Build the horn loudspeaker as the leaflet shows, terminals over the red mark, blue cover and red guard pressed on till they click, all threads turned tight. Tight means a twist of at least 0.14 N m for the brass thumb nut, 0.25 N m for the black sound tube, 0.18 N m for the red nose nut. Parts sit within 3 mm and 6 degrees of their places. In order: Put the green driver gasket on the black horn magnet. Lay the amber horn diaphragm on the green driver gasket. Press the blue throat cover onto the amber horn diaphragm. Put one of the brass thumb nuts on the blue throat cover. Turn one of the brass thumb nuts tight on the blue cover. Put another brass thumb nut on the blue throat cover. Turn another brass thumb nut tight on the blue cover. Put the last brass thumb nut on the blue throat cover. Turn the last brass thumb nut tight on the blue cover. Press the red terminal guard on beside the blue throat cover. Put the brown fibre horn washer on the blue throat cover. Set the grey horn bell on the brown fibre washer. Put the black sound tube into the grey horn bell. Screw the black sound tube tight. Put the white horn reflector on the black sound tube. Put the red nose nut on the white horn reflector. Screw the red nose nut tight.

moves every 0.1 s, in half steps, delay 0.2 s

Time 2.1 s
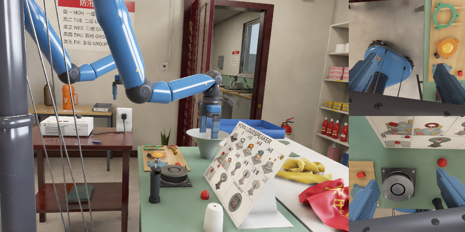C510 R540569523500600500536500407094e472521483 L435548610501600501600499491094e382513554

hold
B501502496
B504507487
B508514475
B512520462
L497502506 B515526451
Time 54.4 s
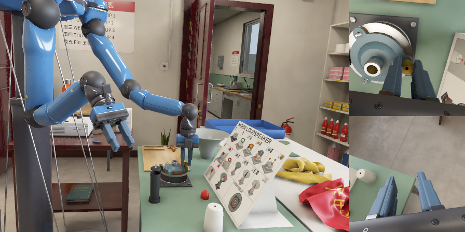C510 R470556426552569450424511436035e379550492 L519604528500600500600500494020e450528566

L498500500500604500500
L498500500500602500500
L498500500500602500500
L498500500500604500500
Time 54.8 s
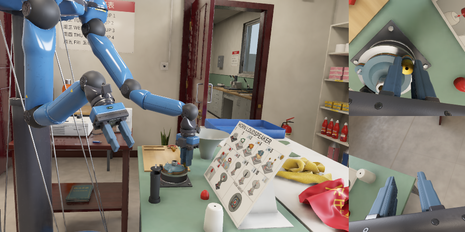C510 R470556426552569450424511436035e379550492 L519604528500600500559500419020e451528565

L498500500500604500500
L498500500500596500510
L498500500500560500508
hold
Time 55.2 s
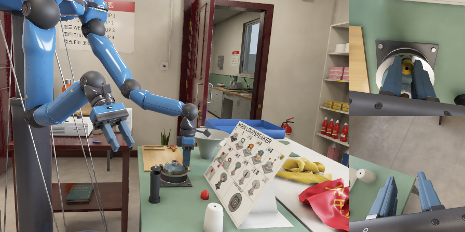C510 R470556426552569450424511436035e379550492 L519604528500600500495500400020e451528565

hold
L498500500500500500500
L500498500
hold
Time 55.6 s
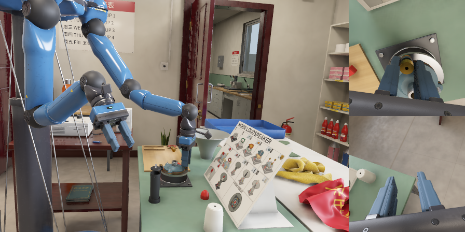C510 R470556426552569450424511436035e379550492 L519605528500600500468500405028e450528565

hold
L500500500500452500500
L500500500500406500500
L500498500500392500500
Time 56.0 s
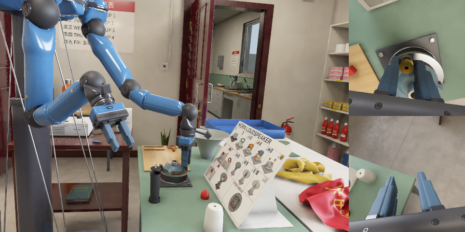C510 R470556426552569450424511436035e378550492 L519605528500600500473500404028e450528565

L500498500500390500500
L500500500500390500500
L500500500500390500500
L500498500500390500500
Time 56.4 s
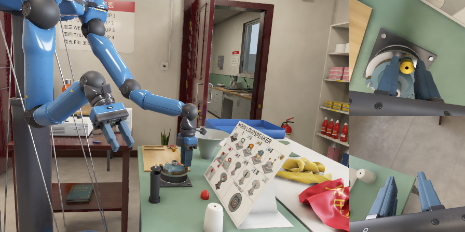C510 R470556426552569450424511436035e379550492 L519604528500600500552500414028e451528565

L500500500500390500500
L500500500500390500500
L500498500500390500500
L498498500500390500500
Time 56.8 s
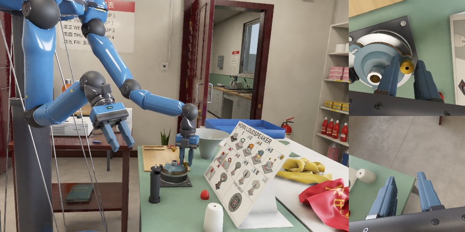C510 R470556426552569450424511436035e379550492 L519605528500600500598500481028e450528565

L498500500500390500500
L500500500500390500500
L500500500500390502500
L500498500500390500500
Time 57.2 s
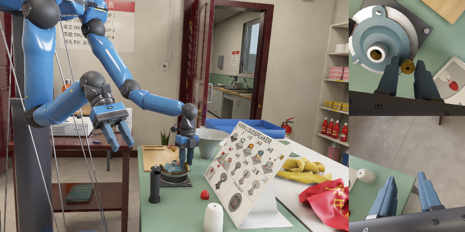C510 R470556426552569450424511436035e379550492 L519604528500600500573500568028e450528566

L500498500500390500500
L500500500500390500500
L500500502500390500500
L500500500500390500500
